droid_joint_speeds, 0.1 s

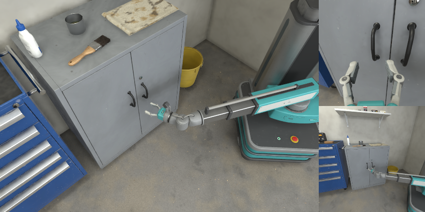R joints 70 125 126 -90 -44 -90, 216 -866 572, -41 -91 0, -91 41 1, 46. Torso joints 72. Camera 924 -767 1608, -57 -3 -82, -5 100 0

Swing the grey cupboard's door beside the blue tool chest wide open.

[0.16, 0.060, 0.060, 0.00, 0.16, 0.00, 0.35, 0.000]
